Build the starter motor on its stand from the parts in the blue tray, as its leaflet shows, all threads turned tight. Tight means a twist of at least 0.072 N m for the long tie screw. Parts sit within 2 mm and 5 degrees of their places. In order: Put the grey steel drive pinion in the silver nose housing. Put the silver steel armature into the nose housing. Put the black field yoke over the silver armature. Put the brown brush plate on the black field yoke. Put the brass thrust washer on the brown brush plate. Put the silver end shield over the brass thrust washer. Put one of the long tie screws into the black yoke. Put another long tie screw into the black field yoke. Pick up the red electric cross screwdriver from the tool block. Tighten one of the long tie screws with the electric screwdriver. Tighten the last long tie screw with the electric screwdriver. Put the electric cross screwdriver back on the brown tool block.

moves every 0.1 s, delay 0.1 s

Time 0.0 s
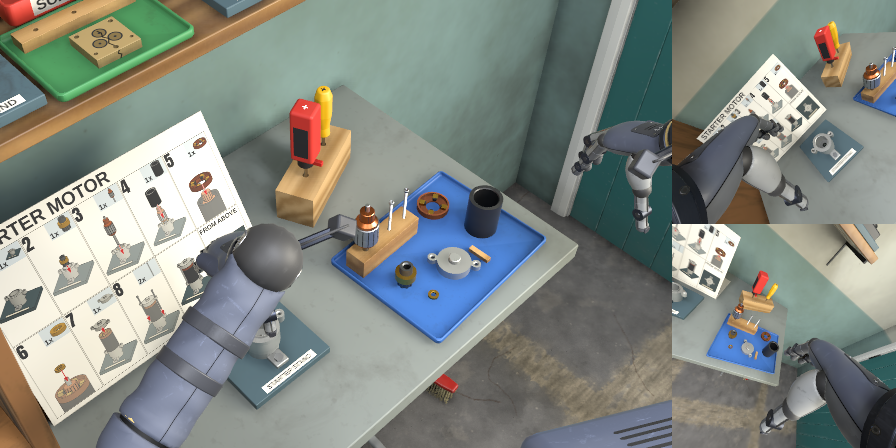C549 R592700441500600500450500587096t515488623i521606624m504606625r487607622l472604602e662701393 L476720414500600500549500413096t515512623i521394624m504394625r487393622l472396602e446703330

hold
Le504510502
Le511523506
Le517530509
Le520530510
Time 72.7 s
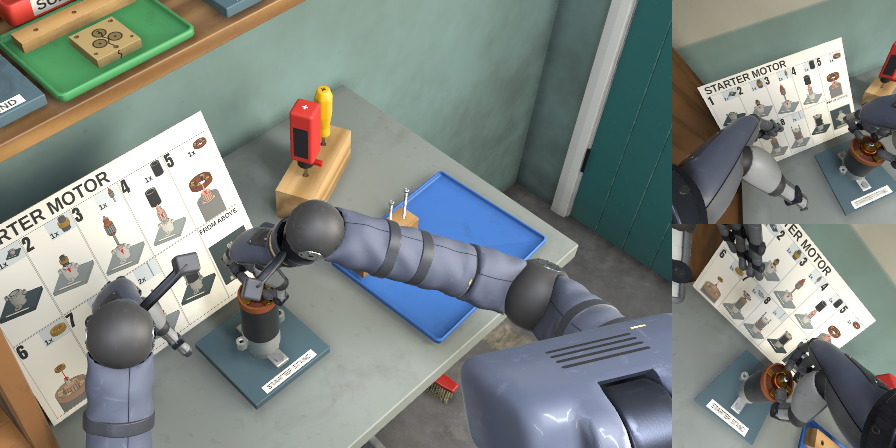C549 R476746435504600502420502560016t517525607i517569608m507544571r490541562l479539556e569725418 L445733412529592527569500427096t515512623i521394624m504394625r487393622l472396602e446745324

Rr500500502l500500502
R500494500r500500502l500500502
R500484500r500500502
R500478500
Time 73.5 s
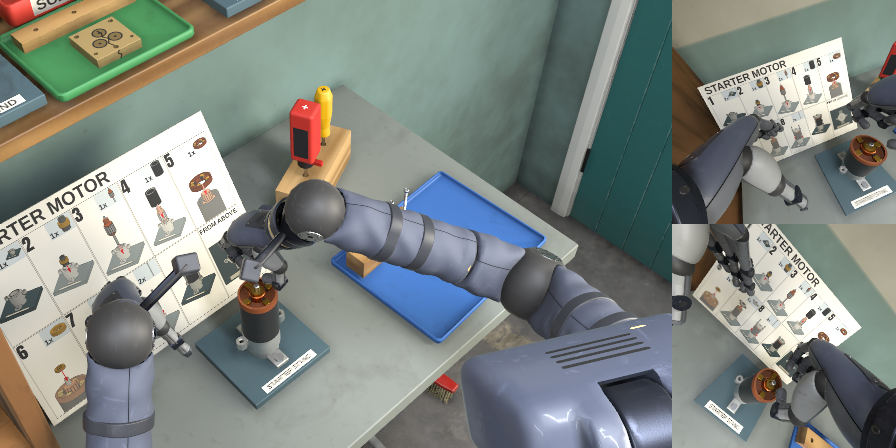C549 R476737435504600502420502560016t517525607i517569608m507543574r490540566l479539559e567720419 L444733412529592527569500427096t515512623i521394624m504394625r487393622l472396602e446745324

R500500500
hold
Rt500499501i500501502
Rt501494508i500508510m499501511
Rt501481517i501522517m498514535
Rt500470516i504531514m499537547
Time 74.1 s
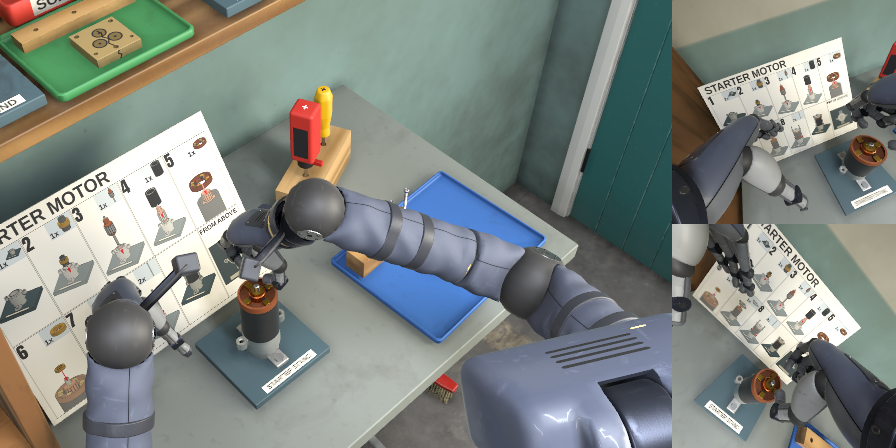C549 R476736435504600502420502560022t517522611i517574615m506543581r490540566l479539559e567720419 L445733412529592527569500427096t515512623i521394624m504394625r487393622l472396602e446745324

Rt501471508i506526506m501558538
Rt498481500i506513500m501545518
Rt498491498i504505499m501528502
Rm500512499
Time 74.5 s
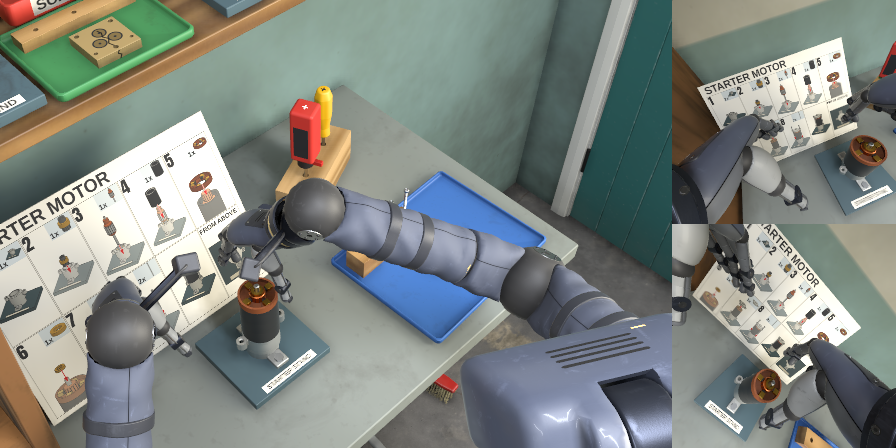C549 R476737435504600502420502560095t517490624i523604625m506598626r490540566l479539559e567720419 L445733412529592527569500427096t515512623i521394624m504394625r487393622l472396602e446745324

hold
hold
R506492503500501500500t500508501i500491501m500489500
R513486507500504500500t500511501i500488501m500488500
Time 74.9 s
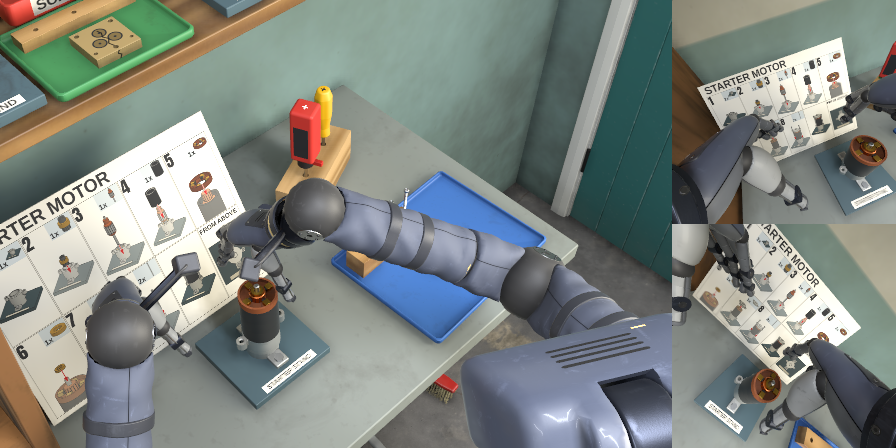C549 R476736435504600502420502560096t515488623i524604625m506606625r490540566l479539559e567720419 L444733412529592527569500427096t515512623i521394624m504394625r487393622l472396602e446745324

R526495514500508501500t500513501i500488500m500488500e521498509
R538509520500512501500t500503500i500502499m501500500e533508508
R545517524500514501500t500508501i500499500m500497500r500500498l500500499
R545519524500514501500t499502500i500499500m500499500r500500501l501500500
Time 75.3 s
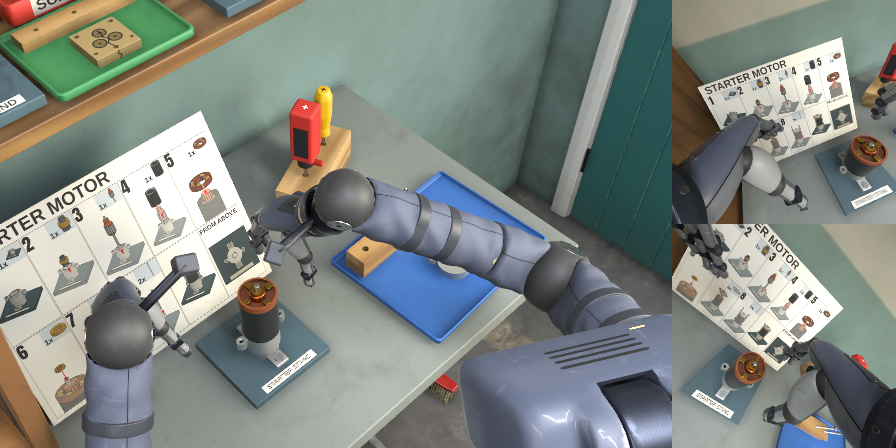C549 R488736442503600502429501570080t516500624i524595625m506595625r490540566l479539559e576720422 L444733412529592527569500427096t515512623i521394624m504394625r487393622l472396602e446745324

R545519524500514500500t500507500i500494500m500496500r500500499l500500499
R544519523500514500500t500506500i500495500m500496500r500500497l501501498
R544518523500515500500t500499500i499500500m500499500r500500501l500500501
R545519524500514500500t500498500i500499500m500499500
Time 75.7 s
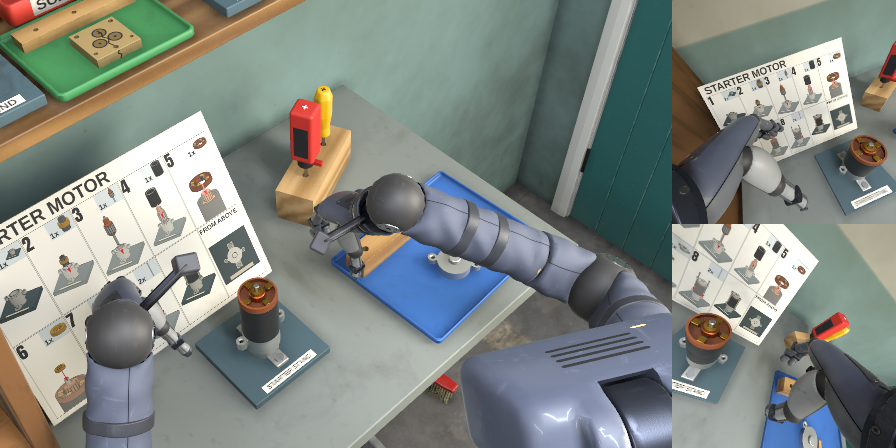C549 R507744452502600501445500584068t515507625i524589625m506590625r490540564l479539558e592727422 L444733412529592527569500427096t515512623i521394624m504394625r487393622l472396602e446745324

R545519524500514501500i500501500r500500502l500500502
R545519524500514501500i500499500m500499500e536504495
R544518524500515500500e534502495
R544518524500514500500
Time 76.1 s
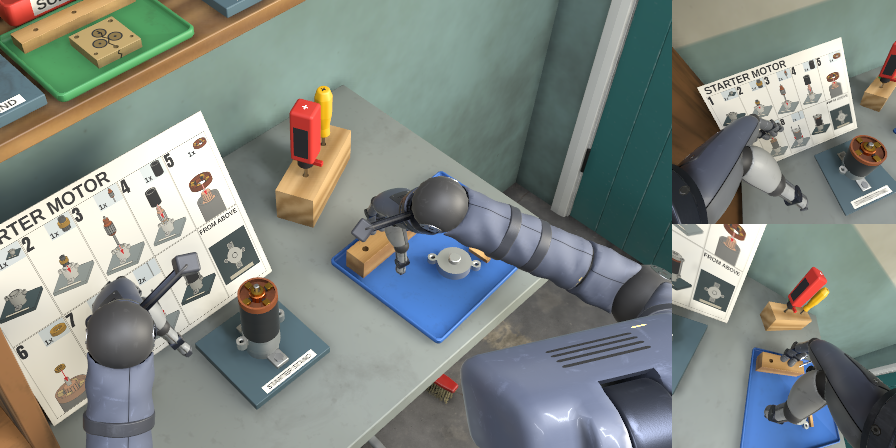C549 R526752462501600501464500593071t515504625i523590626m506590625r490540566l479539560e607730420 L445733412529592527569500427096t515512623i521394624m504394625r487393622l472396602e446745324

R544519523499514500500
R545519523500514501500
R542520522500513501500
R537521519500512500500
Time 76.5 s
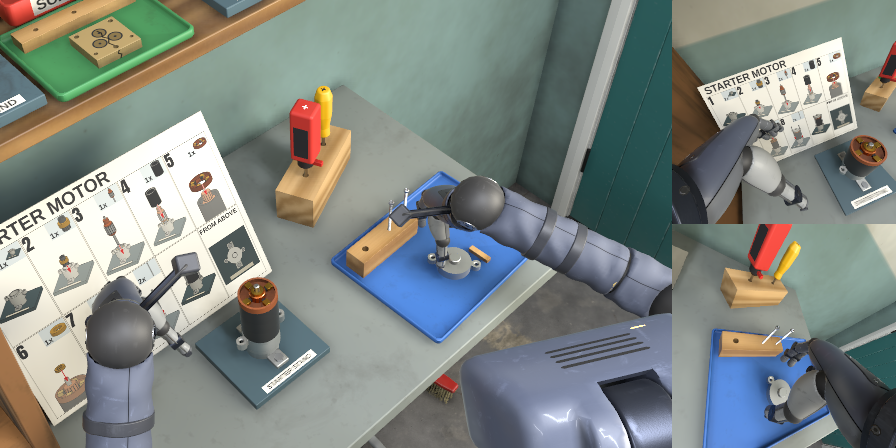C549 R545760472500600500484500599071t515504625i523589626m506590625r490540566l479539560e620731417 L445733412529592527569500427096t515512623i521394624m504394625r487393622l472396602e446745324

R524522513500508500500
R510520506
R503512501500501500500
hold
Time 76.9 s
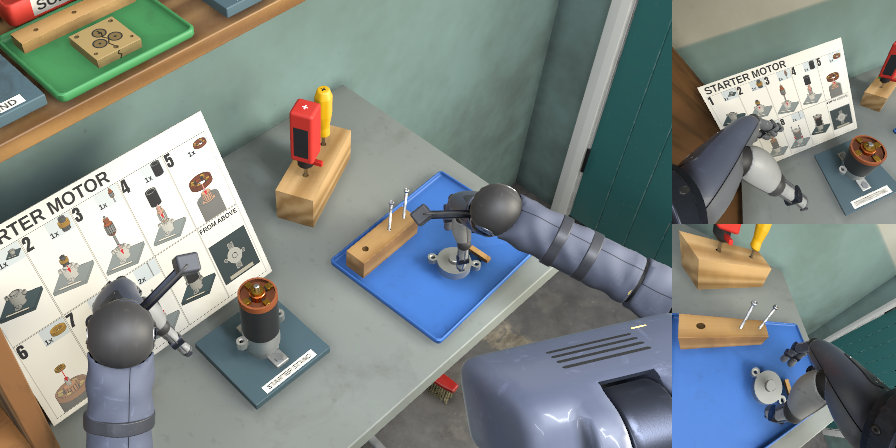C549 R554769477500600500493500600071t515504625i523589626m506590625r490540566l479539560e626733414 L445733412528592527569500427096t515512623i521394624m504394625r487393622l472396602e446745324

hold
R500500500
hold
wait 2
R500507499m500499500
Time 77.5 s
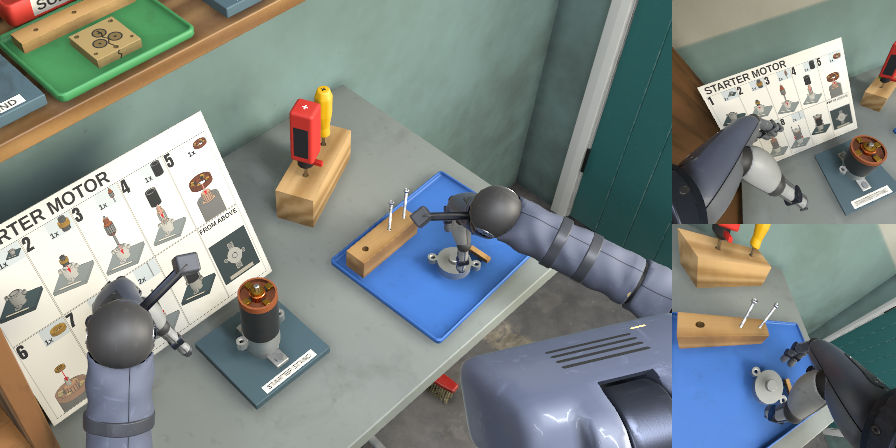C549 R554769477500600500494500600071t515504625i523589626m506590625r490540566l479539560e626733413 L445733412528592527569500427096t515512623i521394624m504394625r487393622l472396602e446745324

R500515500t500505500i500498500m500497500r500500499l500500499
R500519500t500500499i501500500m500499500r500499500l501500500e500503498
R500518500t500505500i500498500m500497500r500500499l500500499
R500515500501500500500t499500500m500499500r500500501l500500501
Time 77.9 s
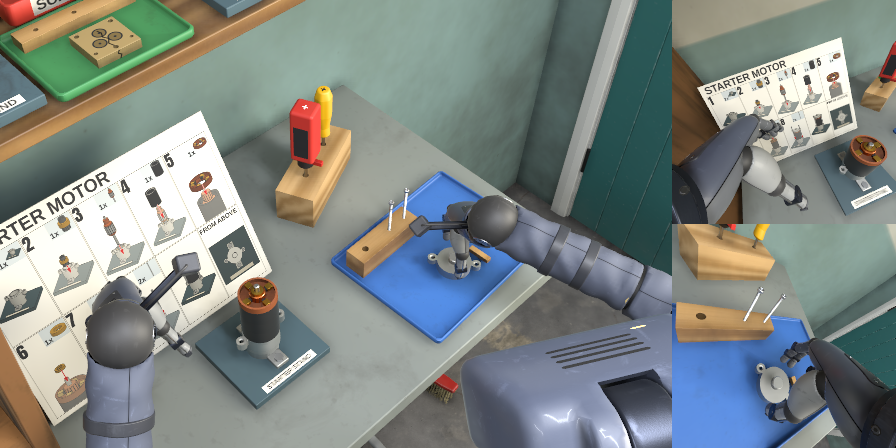C549 R554775477500600500493500600067t515506624i524589626m506588625r490540566l479539559e626734413 L445733412528592527569500427096t515512623i521394624m504394625r487393622l472396602e446745324

R500512499t500505500i500498500m500497500r500501500l500500499
R499506500t500499500m501500500r500500501l500500501
R500502500m501500500
R500500500m500501500
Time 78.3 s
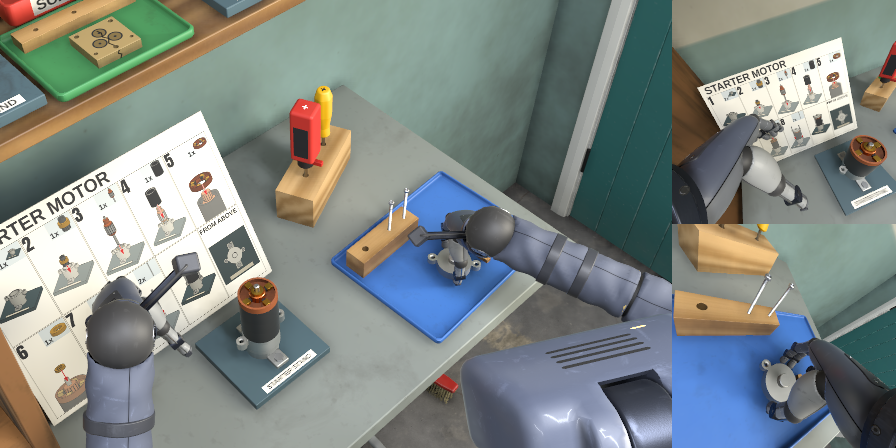C549 R554780477500600500494500600063t515509624i524587626m507586625r490540566l478539559e626736412 L445733412528592527569500427096t515512623i521394624m504394625r487393622l472396602e446745324

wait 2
Rt500505500i500496500m500495500
hold
Ri500496500m500495500
Rt500504500i500495500m500495500
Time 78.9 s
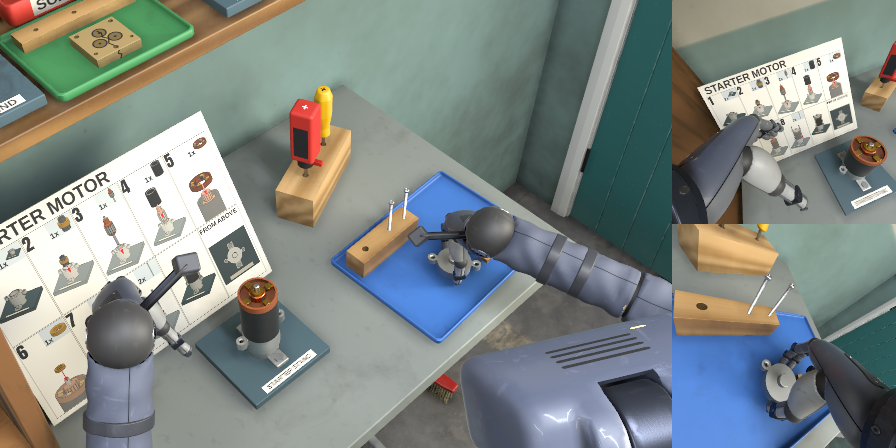C549 R554780477500600500494500600057t515511624i524583626m506582625r490540566l478539560e626736411 L445733412528592527569500427096t515512623i521394624m504394625r487393622l472396602e446745324

Rt500504500i500495500m500495500
Rt500499500i500495500m500499500
Rt500501500i500499500m500499500
Rt500507499i500498499m500497499r500500499l501500499
Rt501514499i499496500m500494499r500500497l501500497
Rt501516498i499494499m500493498
Rr500500497
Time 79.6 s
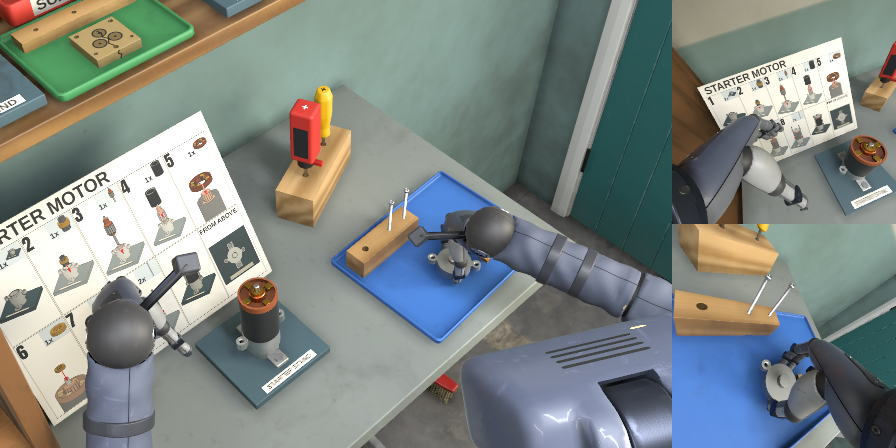C549 R554780477500600500494500600052t515513624i524580625m506580625r490540564l479539558e626736411 L445733412528592527569500427096t515512623i521394624m504394625r487393622l472396602e446745324

Rt501515498i499492499m500491498r500500497l501500497
hold
Rt500515498r500500497
Rr500500497l500500498
R500493500
R500481500r500501497l500500498
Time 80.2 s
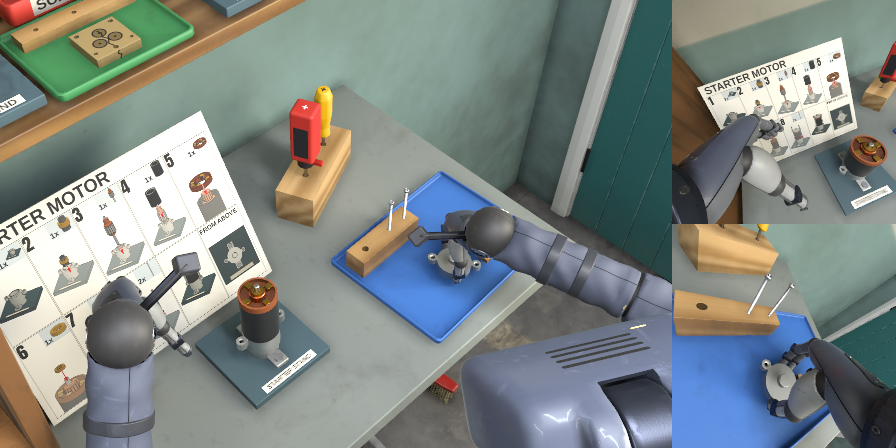C549 R554780477500600500494500600051t515513624i524579625m506580625r490540560l479539554e626736411 L445733412528592527569500427096t515512623i521394624m504394625r487393622l472396602e446745324

R500467500
R500456499
R499450499r500501499l500501499
R499449499
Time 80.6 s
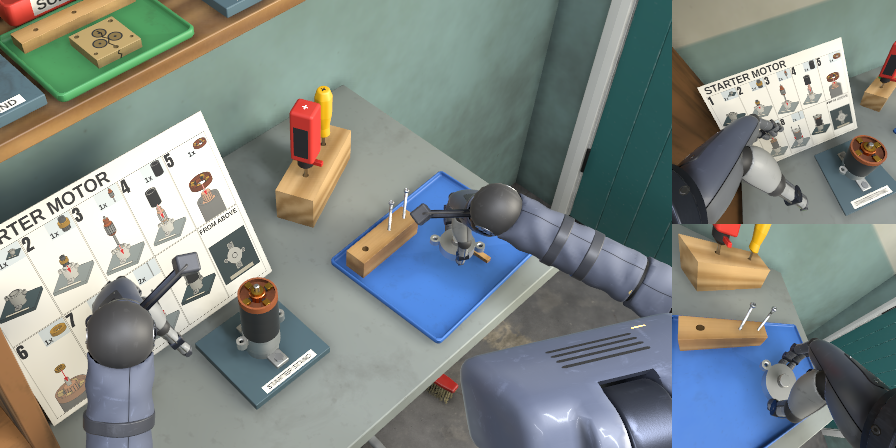C549 R554765477500600501494499600051t515513624i524579625m506580625r490541557l479539552e626732414 L445733412528592527569500427096t515512623i521394624m504394625r487393622l472396602e446745324

R494450497499498499500e493481513
R488451493500496499500r499501499l500501499
R478457488500492500500
R467466482500488500500
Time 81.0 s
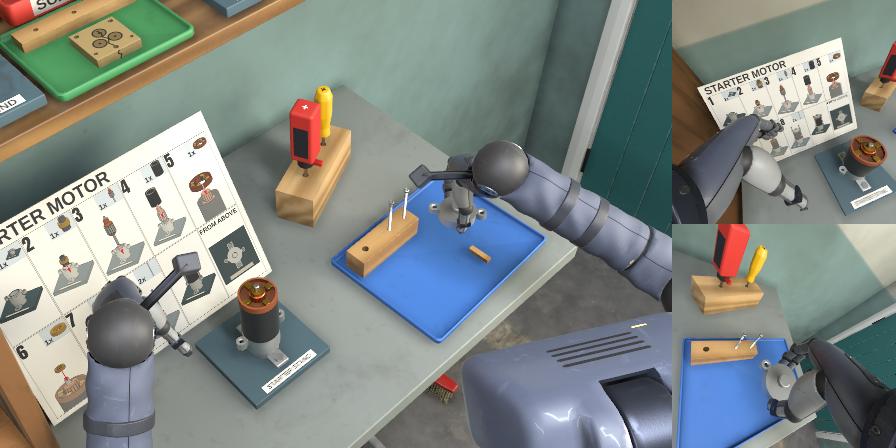C549 R550744475500600501490499599051t515513624i524579625m506580625r490542556l478541551e623725419 L445733412528592527569500427096t515512623i521394624m504394625r487393622l472396602e446745324

R459477478499486500500
R454488475500484500500
R452495474500483500500
R451499473500483500500
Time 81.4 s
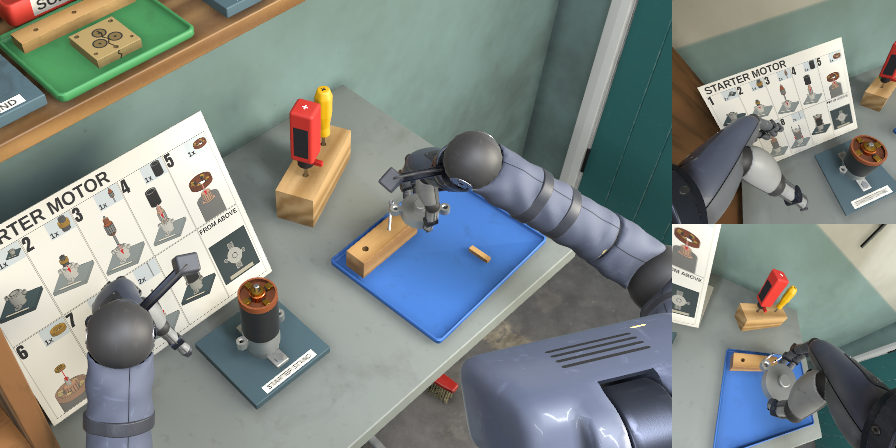C549 R532735465500600501468500595051t515513624i524579625m506580625r490542556l478541551e612723423 L444733412528592527569500427096t515512623i521394624m504394625r487393622l472396602e446745324

R451500474500483500500e470500503
R451500474500483501500e469499502
R452499474500483501500e468498501
R451499473500483500500
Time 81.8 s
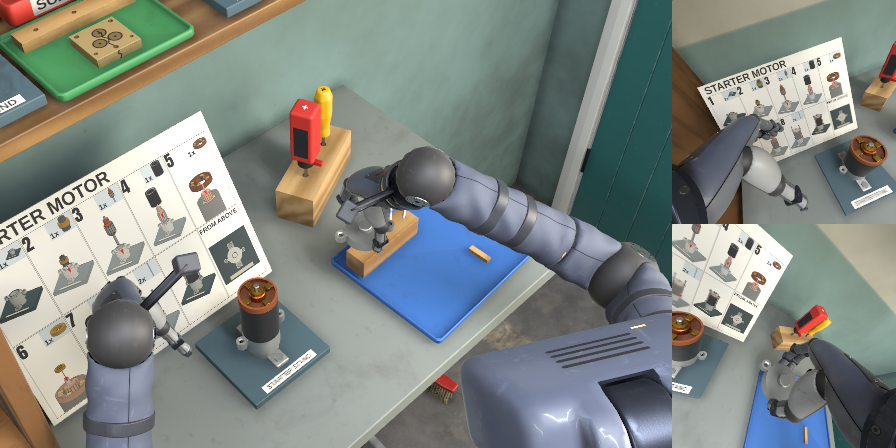C549 R511735454500600500446500584051t515513624i524579625m506580625r490542556l478541551e598723424 L445733412528592527569500427096t515512623i521394624m504394625r487393622l472396602e446745324

R451500473500483500500
R451500473500482501500
R453499473500483501500
R455499475500484501500
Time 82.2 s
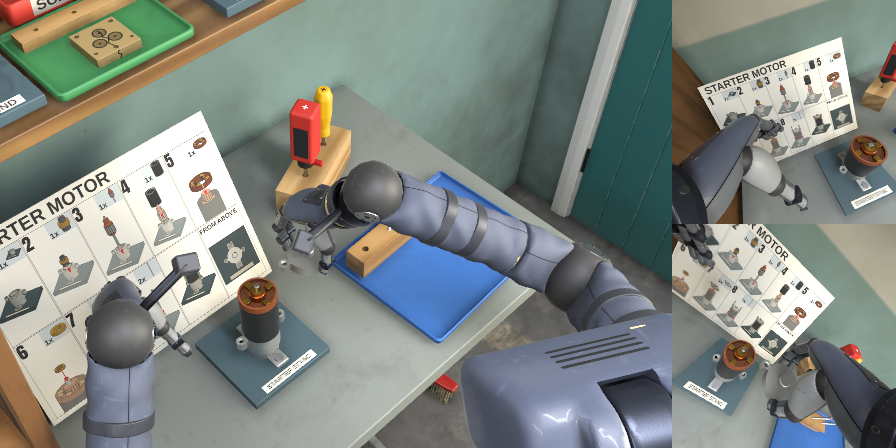C549 R490735443500600500426500567051t515513624i524579625m506580625r490542556l478541551e583722423 L444733412528592527569500427096t515512623i521394624m504394625r487393622l472396602e446745324

R462501479500486501500
R473504485500490500500
R485503492500495500500
R494501497500498501500
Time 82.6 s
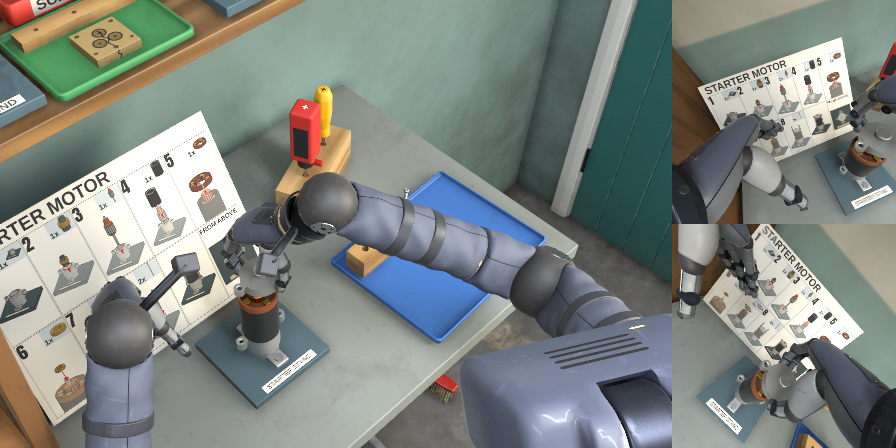C549 R476736435501600500415500553051t515513624i524579625m506580625r490542556l478541551e571721420 L444733412528592527569500427096t515512623i521394624m504394625r487393622l472396602e446745324

hold
hold
hold
hold
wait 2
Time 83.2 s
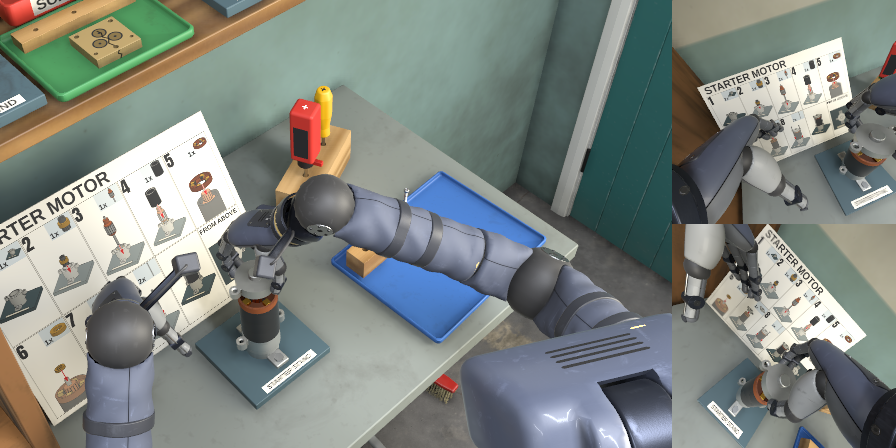C549 R475737434499600500415499552051t515513624i524579625m506580625r490542556l478541551e570721420 L444733412529592527569500427096t515512623i521394624m504394625r487393622l472396602e446745324

R501502500499501500500
R501505500
R500509500500501500500
R500511500
R500512500
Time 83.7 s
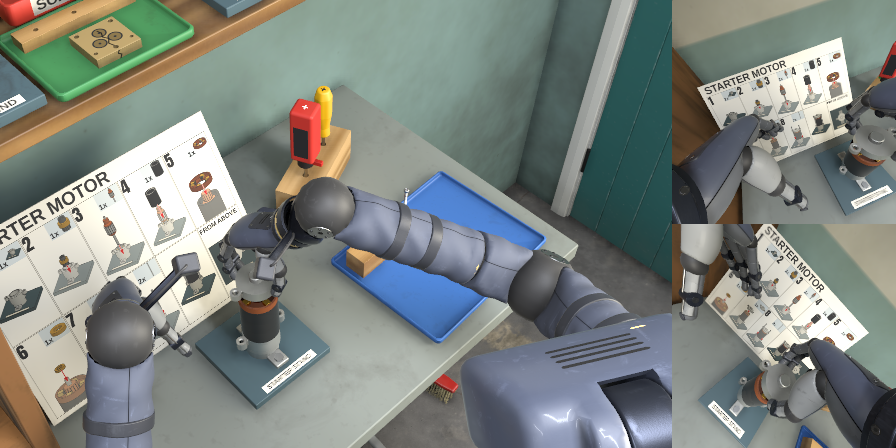C549 R475739435499600500415500553051t515513624i524579625m506580625r490542556l478541551e570722420 L445733412529592527569500427096t515512623i521394624m504394625r487393622l472396602e446745324

R500511500
R500507500
hold
hold
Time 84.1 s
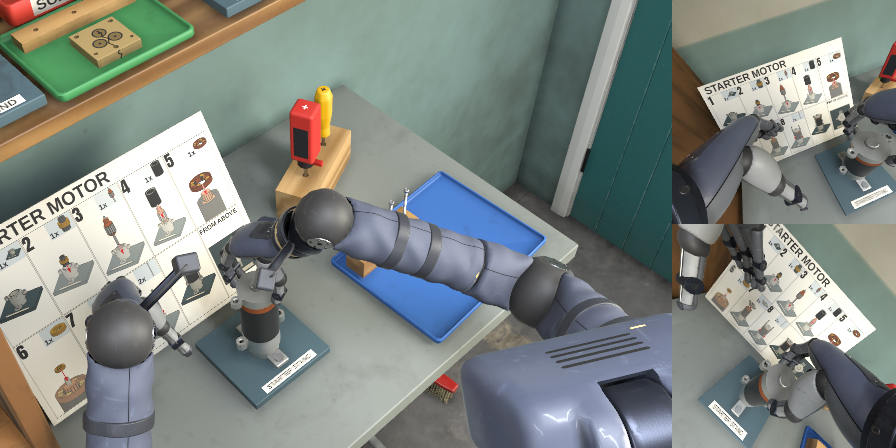C549 R475743435499600500415500553051t515513624i524579625m506580625r490542556l478541551e571724419 L445733412529592527569500427096t515512623i521394624m504394625r487393622l472396602e446745324

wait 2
Rt500508500i500496500m500496500
Rt499500500i500499500m500499500
Rt500498500i500502500m500501500
Rt500497500i500503500m500503500
Rt500497500i500504500m500504500
Rt500493500i500508500m500508500r500499502l500499501
Rt500495500r501497503l501497503
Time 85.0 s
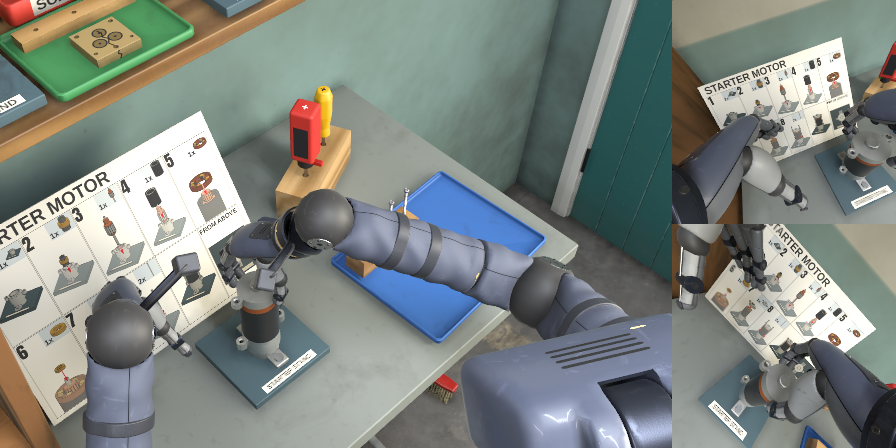C549 R475743435499600500415500553058t515510624i524582625m506583625r490542556l478541551e571724419 L445733412529592527569500427096t515512623i521394624m504394625r487393622l472396602e446745324

Rr500499506l501498505
Rm500501500
Rr500500504
Rr500500502l500501503
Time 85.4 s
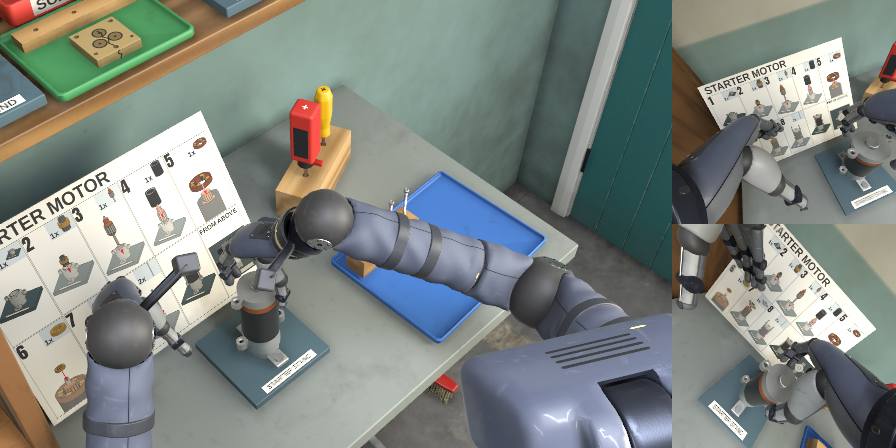C549 R475743435499600500415500553069t515505624i524589625m506589625r490540561l479539555e571724419 L445733412529592527569500427096t515512623i521394624m504394625r487393622l472396602e446745324

Rr500500502
R500495499r500500502l500500503
R500487499r500500502
R500481500r500500502
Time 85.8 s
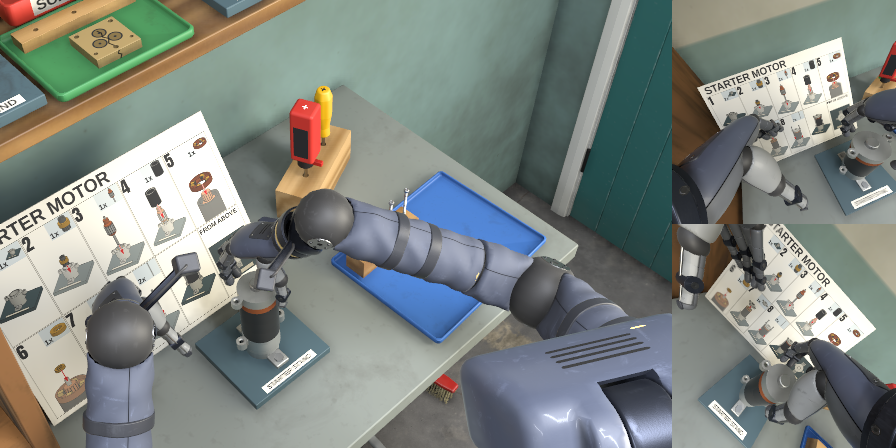C549 R475742435500600500415500553069t515505624i524589625m506589625r490540564l478540558e571724419 L445733412529592527569500427096t515512623i521394624m504394625r487393622l472396602e446745324

R500481500
R500486500
hold
hold
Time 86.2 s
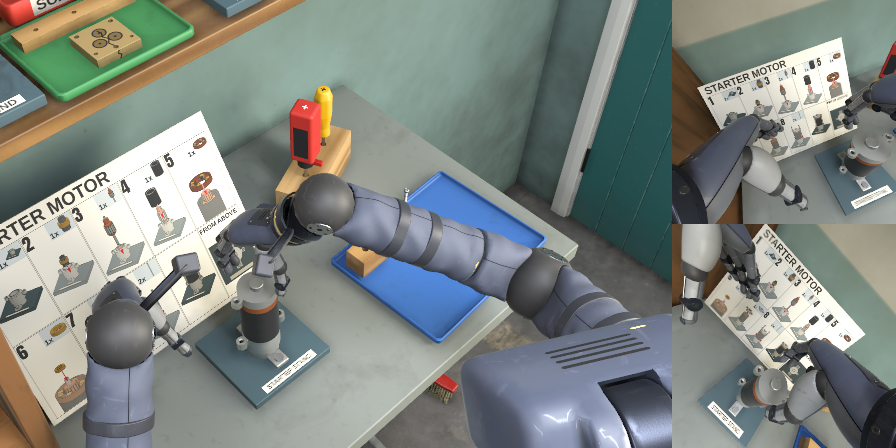C549 R475735434499600500415500553069t515505624i524589625m506589625r490540566l478539560e569721420 L445733412529592527569500427096t515512623i521394624m504394625r487393622l472396602e446745324

hold
hold
R507498506500501500500t500504500i500496500m500496500e507496504
R515495514500502500500t500512500i500488500m500488500
R524496524501503501500t500512500i500488500m500488500
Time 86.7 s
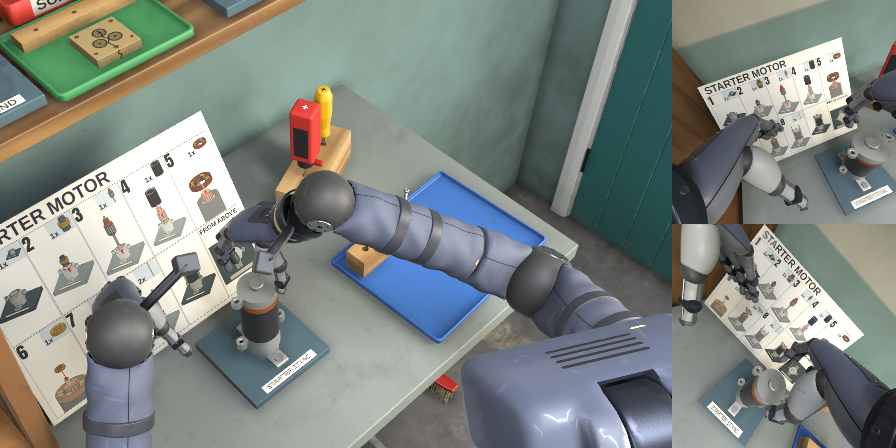C549 R476735435500600500416500554068t515505624i524588625m506588625r490540566l478539560e570720421 L444733412529592527569500427096t515512623i521394624m504394625r487393622l472396602e446745324

R530499531501504502500t500511500i500488500m500488500
R534500535501505502500t500510500i500488500m500488500
R535499537501505501500t500509500i500488500m500488500
R535500536501505501500t500510500i500495500m500494500
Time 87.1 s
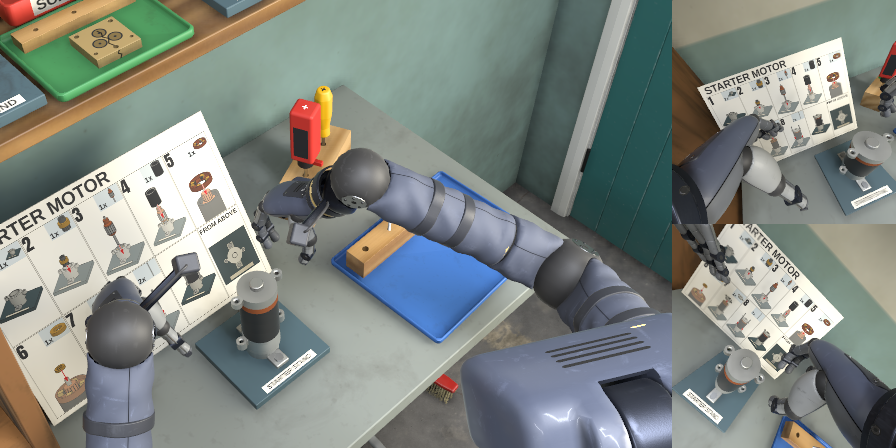C549 R488734448497600501419497558039t515519624i524573625m506573626r490540566l478539560e581720424 L445733412529592527569500427096t515512623i521394624m504394625r487393622l472396602e446745324

R535500536501505501500t500499500m500499500
R536500536502505501500t501504499i500497499m500497499r500500499l500500499
R536500537502505501500t500503500i500497500m500498500r500500501l501500500
R535500536501505502500t500505499i500498499m500498499r500500499
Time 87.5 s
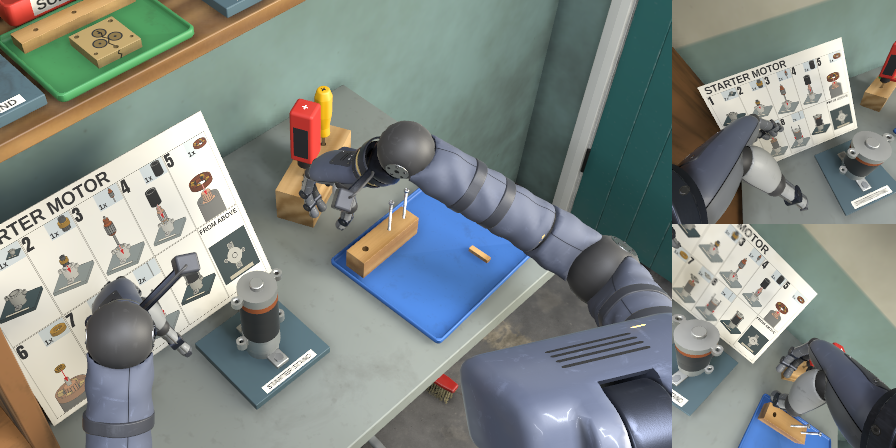C549 R503734463496600503423495564027t515524624i524567625m506567625r490540566l478539559e593721425 L444733412529592527569500427096t515512623i521394624m504394625r487393622l472396602e446745324

R535500536501505502500t500509498i499497499m500496498r500500498l500500498
R535501536502504501500t500501500i500499500m500499500r500501500l500500501
R533505534502504501500t500505499i500497500m500497500r500500499l500500499e521497500
R527515528501504501500t501507498i500496499m500496499r500500497l500501498e518501498
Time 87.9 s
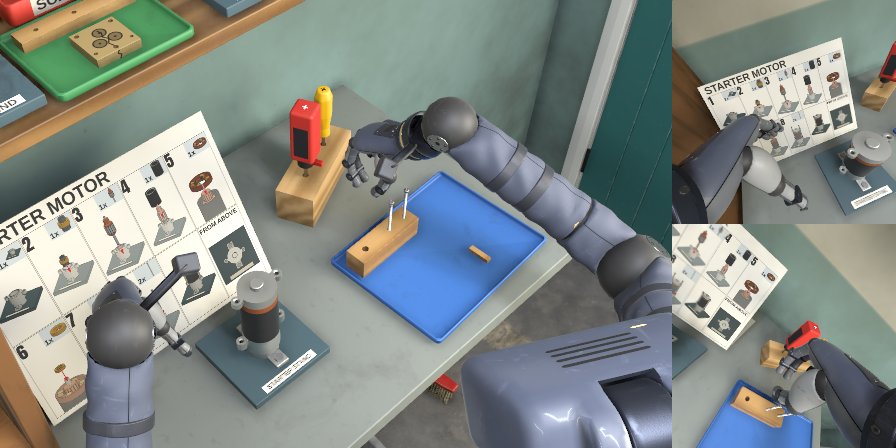C549 R518734479494600506428492569015t515532623i523563624m506562624r490540565l479539558e603720425 L445733412529592527569500427096t515512623i521394624m504394625r487393622l472396602e446745324

R520525521501503501500t500498501i500501501m500502501r500500501l500500501
R511526511i500503501r500500502
R505521504r500500502l500500502
R501511500r500500501
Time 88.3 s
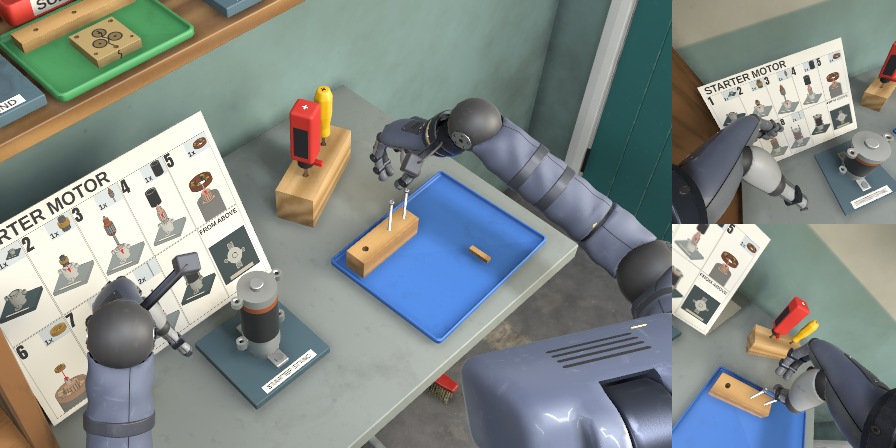C549 R527742488493599507431490572016t515532624i524563625m506563625r490540565l479539559e609722424 L445733412528592527569500427096t515512623i521394624m504394625r487393622l472396602e446745324

R500504500
hold
hold
hold
R499507499500501500500
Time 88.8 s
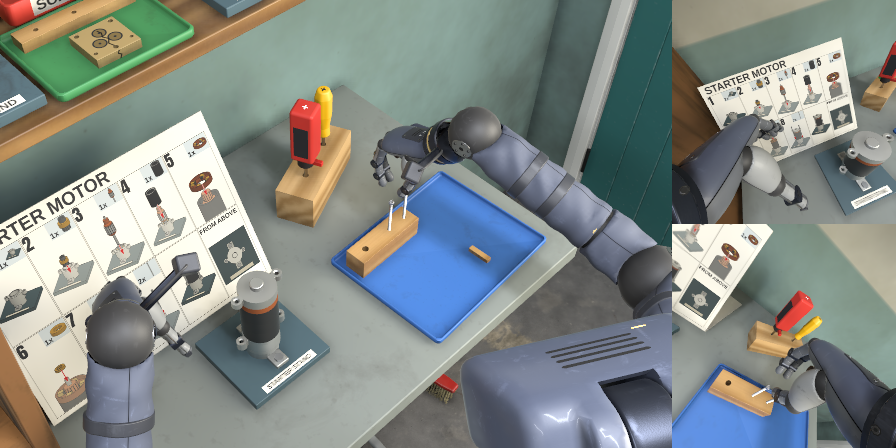C549 R527746489493599507431490572020t515530624i524564625m506564626r490540566l478540559e609723423 L445733412528592527569500427096t515512623i521394624m504394625r487393622l472396602e446745324

R499514498
R500519499
R500518500
R500516500
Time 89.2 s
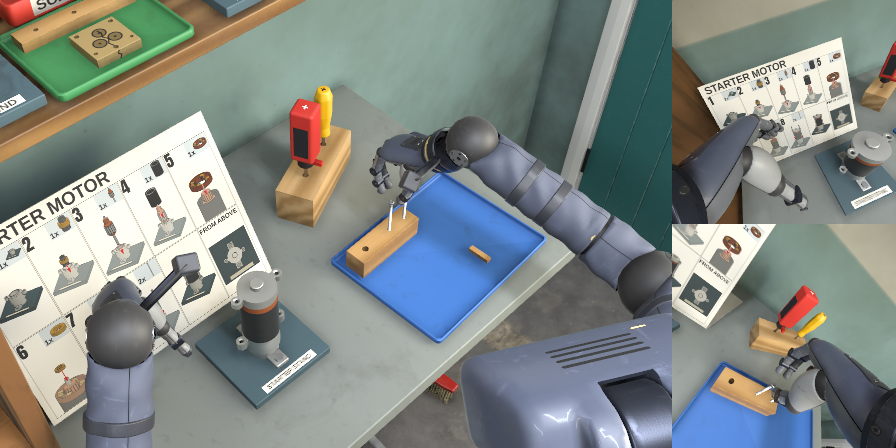C549 R527750488493599507432490572020t515530624i524564625m506564626r490540566l478540559e610726422 L445733412529592527569500427096t515512623i521394624m504394625r487393622l472396602e446745324

R500511500
R501506500
hold
R500500500
